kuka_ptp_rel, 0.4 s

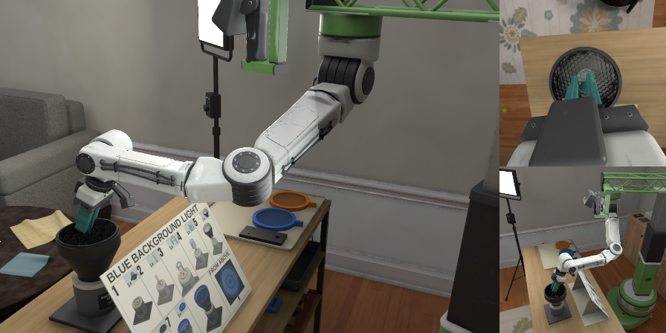R joints -97 64 76 74 -60 -71 -1, 717 505 1051, 37 20 -91, 47 -88 0, 15. Torso joints 598. Base. Camera -285 984 1608, 64 -68 -36, -72 -69 1

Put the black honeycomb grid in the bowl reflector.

PTP_REL {A1 -0.54, A2 -1.04, A3 0.15, A4 0.00, A5 0.35, A6 1.17, A7 0.56}
GRIP(0.0)
